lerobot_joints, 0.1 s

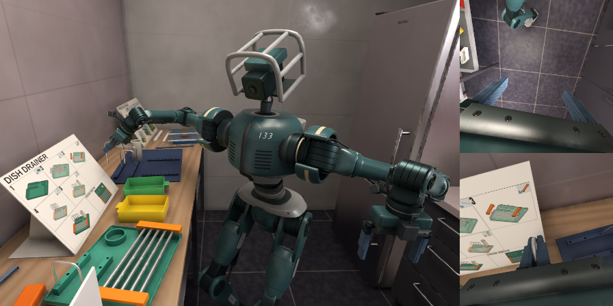R joints 99 118 -88 125 -125 76 56, 317 -604 211, 46 -53 -71, -74 -68 2, 5. L joints 113 120 -91 133 -85 112 -131, 197 460 172, 0 0 -100, -57 82 0, 110. Torso joints 365. Base. Camera 818 452 604, -74 -57 -35, -62 79 3
{"right_j1.pos": 99.0, "right_j2.pos": 117.5, "right_j3.pos": -87.6, "right_j4.pos": 125.0, "right_j5.pos": -124.9, "right_j6.pos": 75.6, "right_j7.pos": 55.9, "right_grip.pos": 4, "left_j1.pos": 113.3, "left_j2.pos": 120.1, "left_j3.pos": -90.7, "left_j4.pos": 132.9, "left_j5.pos": -84.8, "left_j6.pos": 112.2, "left_j7.pos": -131.4, "left_grip.pos": 100, "t1.pos": 364.9, "forward.pos": 0.0, "left.pos": 0.0, "turn_left.pos": 0.0}

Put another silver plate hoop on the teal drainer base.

{"right_j1.pos": 97.7, "right_j2.pos": 108.3, "right_j3.pos": -86.4, "right_j4.pos": 127.0, "right_j5.pos": -126.7, "right_j6.pos": 82.8, "right_j7.pos": 66.2, "right_grip.pos": 0, "left_j1.pos": 113.3, "left_j2.pos": 120.1, "left_j3.pos": -90.7, "left_j4.pos": 132.8, "left_j5.pos": -84.8, "left_j6.pos": 112.2, "left_j7.pos": -131.4, "left_grip.pos": 100, "t1.pos": 364.8, "forward.pos": -0.1, "left.pos": 0.0, "turn_left.pos": 0.0}
